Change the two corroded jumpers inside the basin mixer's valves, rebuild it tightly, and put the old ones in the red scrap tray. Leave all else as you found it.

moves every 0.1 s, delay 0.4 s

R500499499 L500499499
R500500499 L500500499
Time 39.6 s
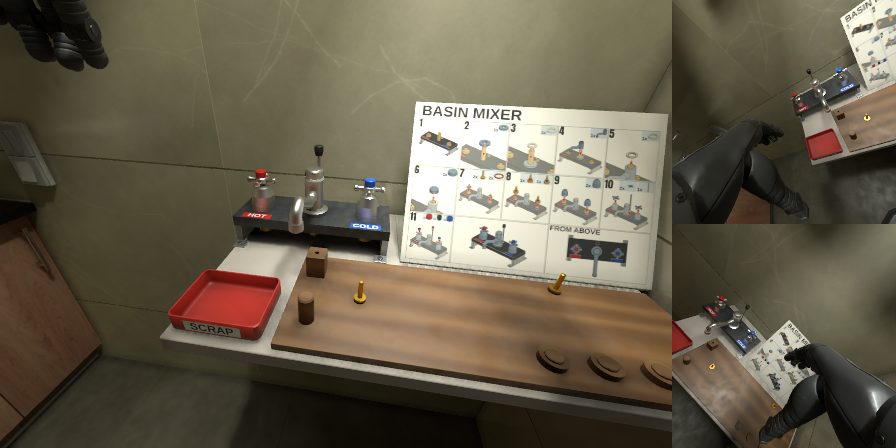C530 R549481309500600500489500599096t515488623i521606624m504606625r487607622l472604602e590495258 L457499291500600500511500401096t515512623i521394624m504394625r487393622l472396602e402498242 E493513

hold
R500500499e506497500 Le496496498
Re510494499 L499500499e494492497
Re511492498 Le493491496
Re511493498 Le493491497
R499501501e512491497 Le493489496
Re513489496 Le493487495
Re513489496 Le493486495
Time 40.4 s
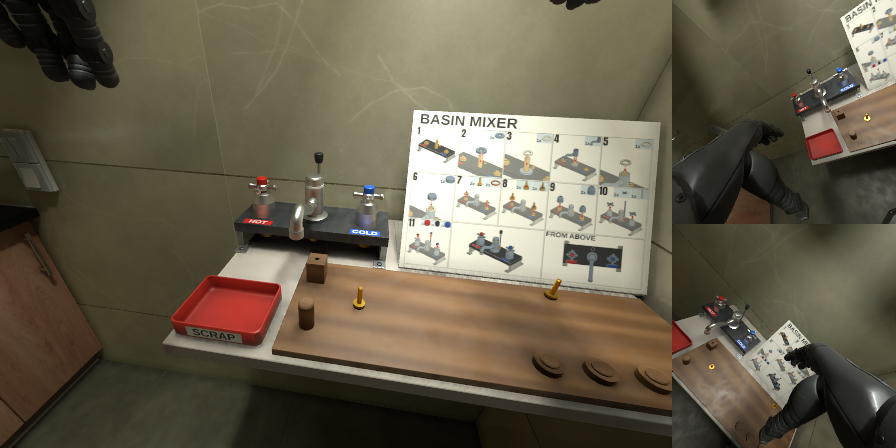C529 R549484311500600500489500599096t515488623i521606624m504606625r487607622l472604602e592497259 L457503293500600500511500401096t515512623i521394624m504394625r487393622l472396602e400500244 E493513

Re513489496 L500500499e493486495
Re512488495 Le493485495
Re512488495 Le494485495
Re511487495 Le494485494
R500499499e510487494 L500499499e494485494
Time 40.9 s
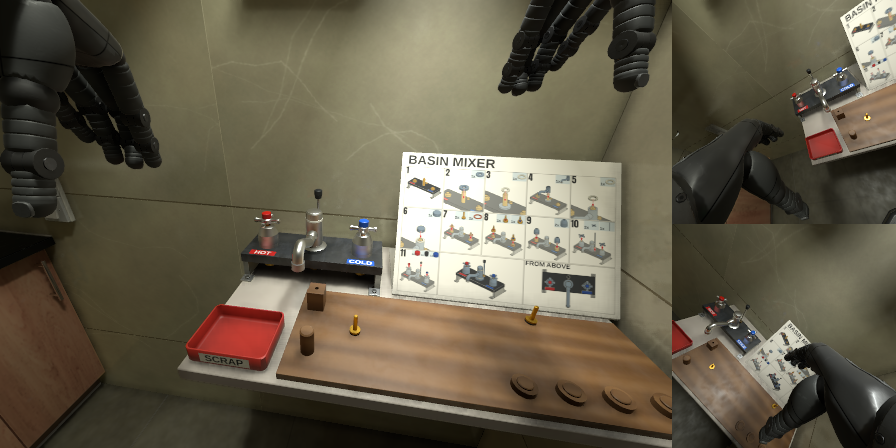C524 R547499321500600500489500599096t515488623i521606624m504606625r487607622l472604602e598505266 L456517303500600500511500401096t515512623i521394624m504394625r487393622l472396602e395506250 E493513

Re510487494 Le495485495
Re508489495 Le495487496
Re507490496 Le496488496
R500499499e506491497 L499499499e497490497
R500497499e505492497 Le498491498
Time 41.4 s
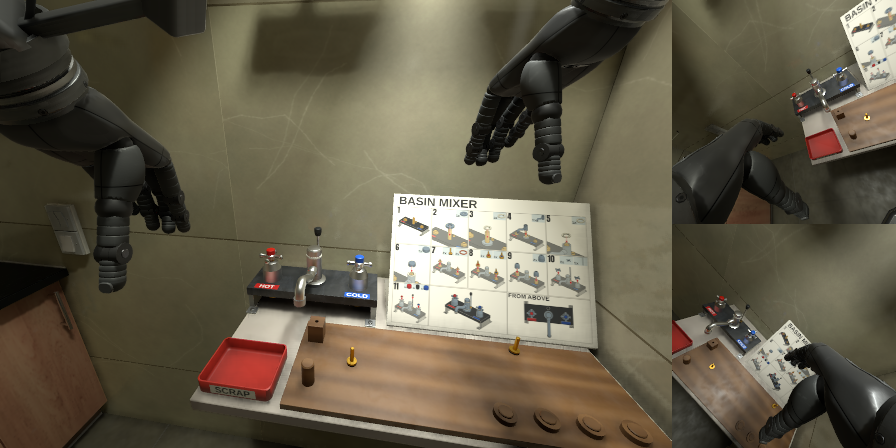C521 R546514330500600500489500599096t515488623i521606624m504606625r487607622l472604602e603513273 L455532312500600500511500401096t515512623i521394624m504394625r487393622l472396602e391513256 E493513

R500498498e503494498 L500498498
Re502496498
hold
hold
hold
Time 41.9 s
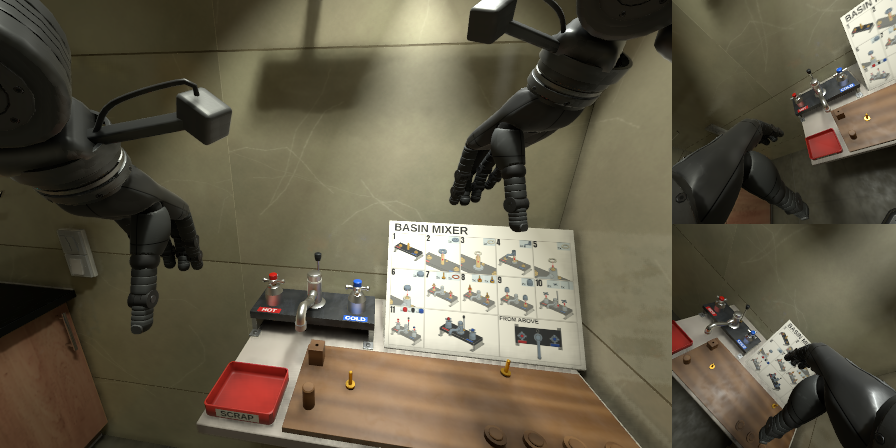C518 R546523335500600500489500599096t515488623i521606624m504606625r487607622l472604602e605518276 L454541317500600500511500401096t515512623i521394624m504394625r487393622l472396602e389517260 E493513

E498512
E495539
E491572
E488598
E486605
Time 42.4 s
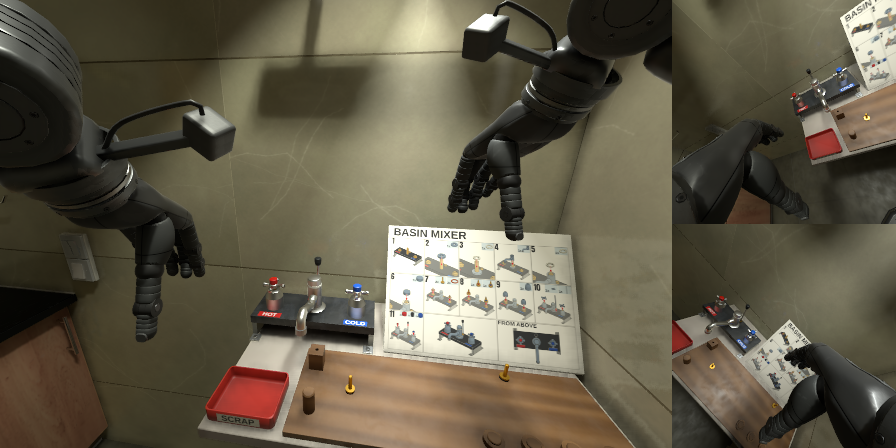C519 R546524336500600500489500599096t515488623i521606624m504606625r487607622l472604602e605518277 L454543318500600500511500401096t515512623i521394624m504394625r487393622l472396602e388518260 E493514

E488591
E492560
hold
hold
hold
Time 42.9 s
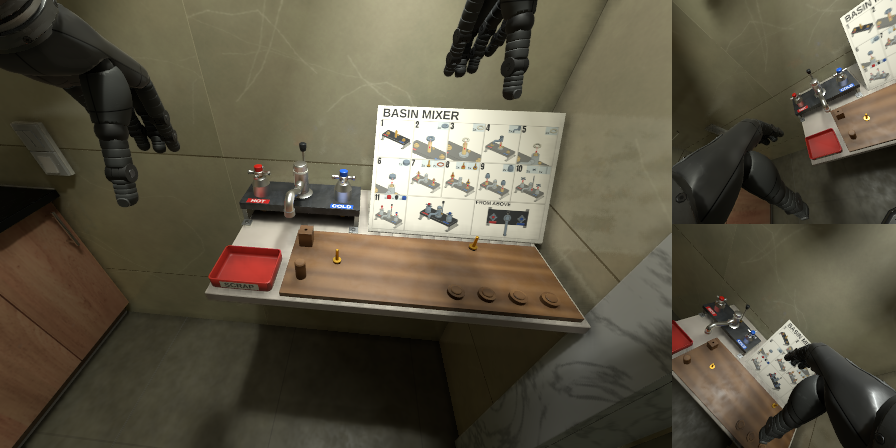C545 R539514341500600500483500598096t515488623i521606624m504606625r487607622l472604602e602508285 L448533317500600500517500401096t515512623i521394624m504394625r487393622l472396602e386508256 E490540

hold
hold
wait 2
B504505494
B511513484
B520523471
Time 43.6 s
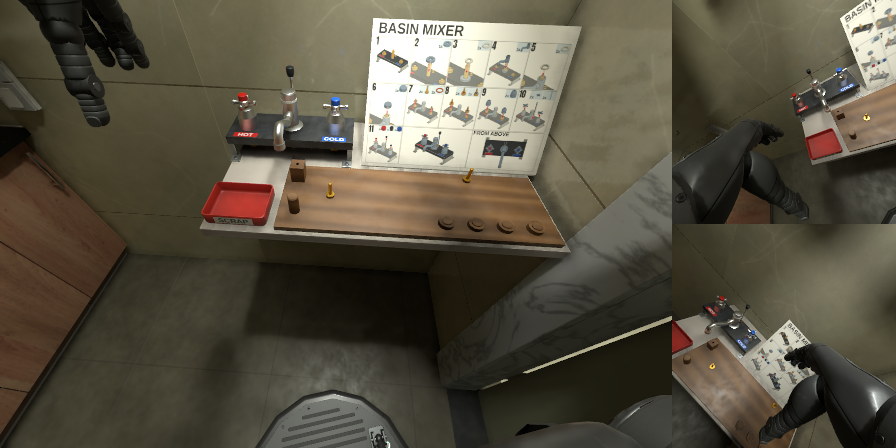C551 R537512342500600500481500598096t515488623i521606624m504606625r487607622l472604602e601506288 L447531318500600500519500402096t515512623i521394624m504394625r487393622l472396602e386506256 E489546

B528532461
B534539452
L496501503 B539544445
B542546441
B542545442
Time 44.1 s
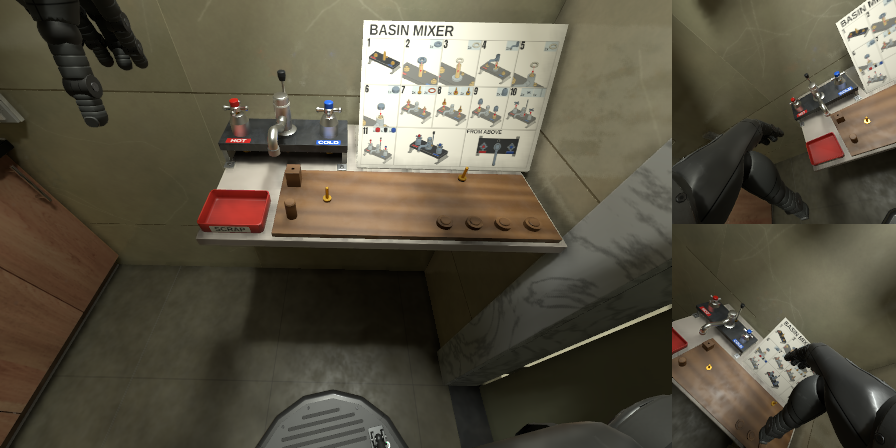C551 R537512343499600501481499598096t515488623i521606624m504606625r487607622l472604602e599506289 L446530318500600500519500402096t515512623i521394624m504394625r487393622l472396602e384506256 E489546

B540543445
B537540449
B530534457
B523527465
B515518477
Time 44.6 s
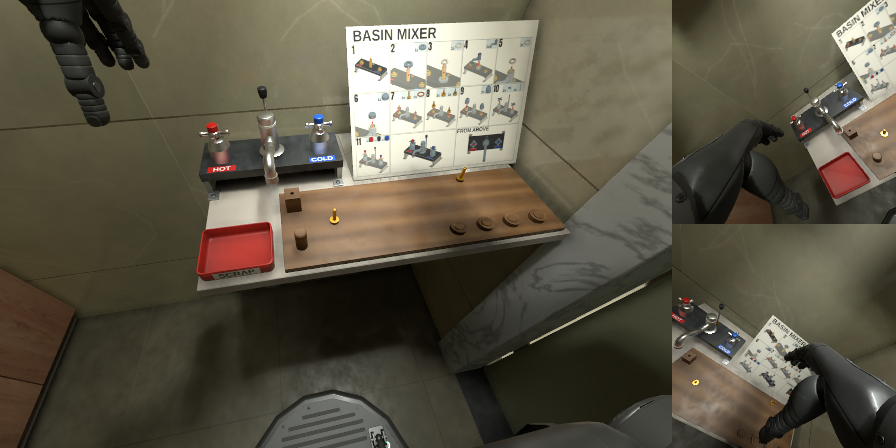C551 R537512342500600500481500598096t515488623i521606624m504606625r487607622l472604602e602506288 L447531318500600500519500402096t515512623i521394624m504394625r487393622l472396602e386506256 E489546

B507508490
hold
hold
hold
hold
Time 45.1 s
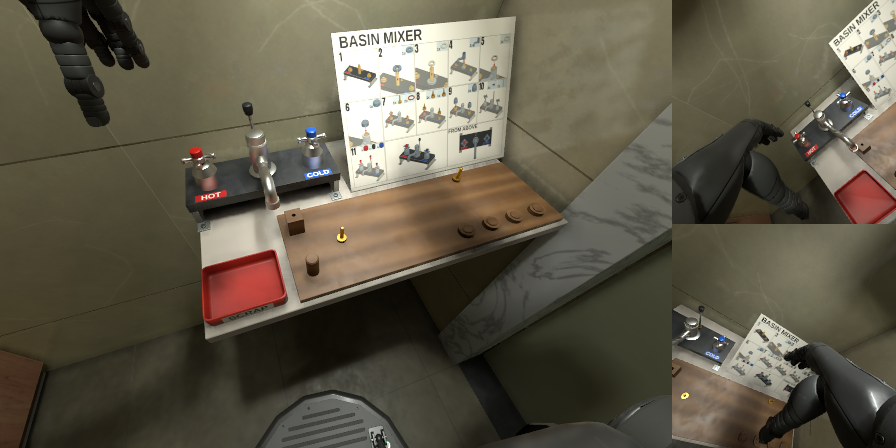C551 R538512342500600500481500598096t515488623i521606624m504606625r487607622l472604602e603506287 L448531317500600500519500402096t515512623i521394624m504394625r487393622l472396602e388505255 E489546

hold
hold
hold
hold
hold
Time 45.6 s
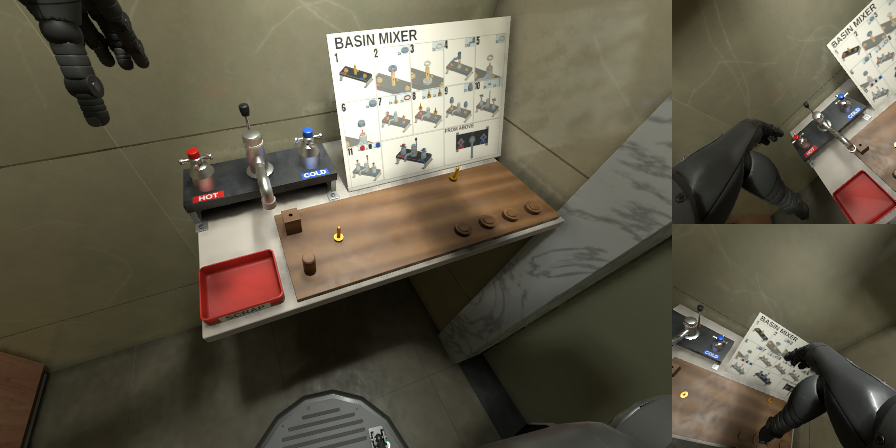C551 R537512342500600500481500598096t515488623i521606624m504606625r487607622l472604602e601506288 L447531318500600500519500402096t515512623i521394624m504394625r487393622l472396602e386506256 E489546

Li499500500m500504500
Li498500500m500524497r500516501l500505502
Li496500500m501551480r500543492l502529507
Li495500500m502555456r502562465l506558491
Lm502534456r503548448l507559463
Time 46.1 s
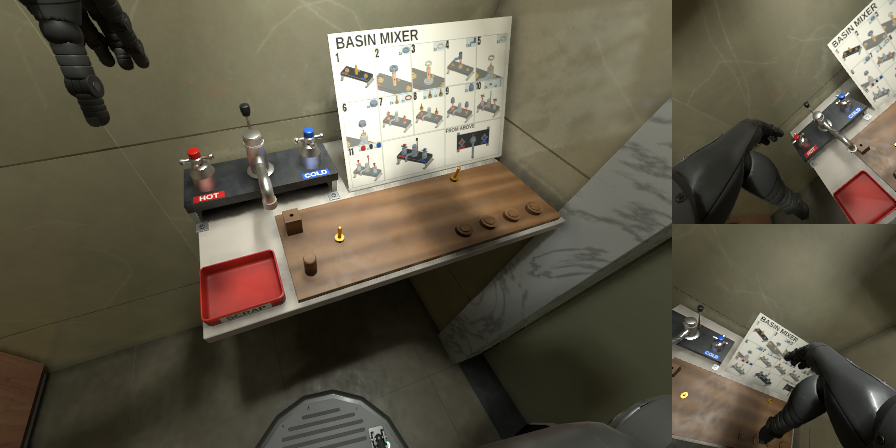C551 R537512342500600500481500598096t515488623i521606624m504606625r487607622l472604602e601506288 L447530318500600500519500402096t515512623i521394624m504394625r487393622l472396602e386506256 E489546

Lm501512473l505533455
Lr501504480l501507467
Lm500501495l500500489
Lr500499495l500500495
Ri499500500m500496500 Lr500499496
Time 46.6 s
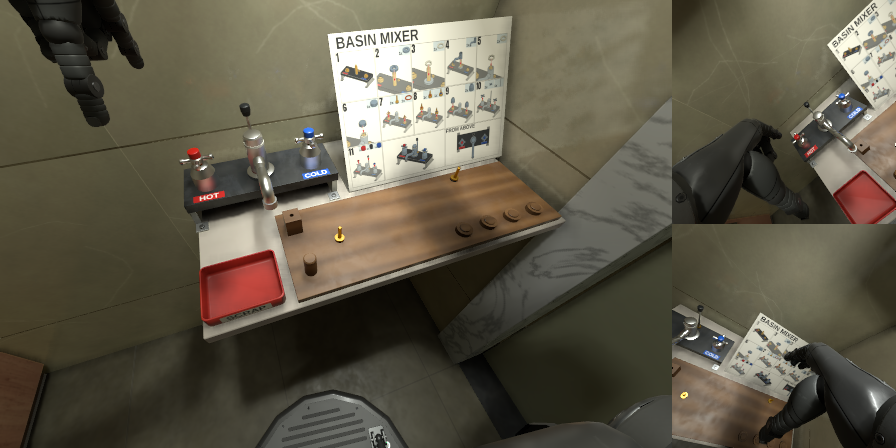C551 R537512342500600500481500598096t515488623i521606624m504606625r487607622l472604602e601506288 L447530318500600500519500402072t515512623i515396624m506455579r490460574l479462574e386506256 E489546

Ri497500500m500476497r500484501l500495502 Lr500500498
Ri496500500m501449480r500456492l502471507 Lr500500499
Ri495500500m502445456r502438465l506442491
Rm502466456r503452448l507441463
Rm501488473r502478457l505467455
